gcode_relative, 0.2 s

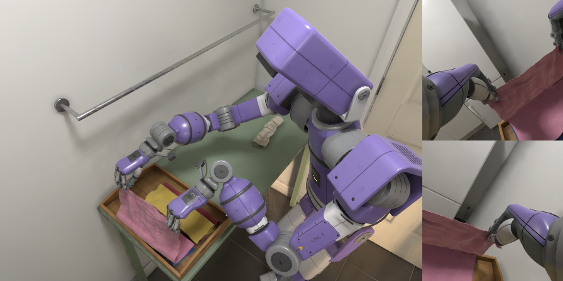R 637 -181 196, 35 15 -92, 87 31 38, 0, tips 14 44 124, 22 51 126, 4 50 126, -13 47 122. L 506 4 197, 37 11 -92, -83 -40 -38, 0, tips 16 -42 126, 23 -52 126, 5 -48 126, -13 -47 122. Base. Camera 501 494 972, -18 -72 -68, -97 26 -2

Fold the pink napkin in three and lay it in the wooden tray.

T1 G91 G1 X-5.8 Y-4.3 Z-4.9 A-0.6 B0.8 C-0.1 S0.5
T2 G91 G1 X-5.2 Y-3.5 Z-5.4 A-0.4 B0.6 C0.0 S0.0
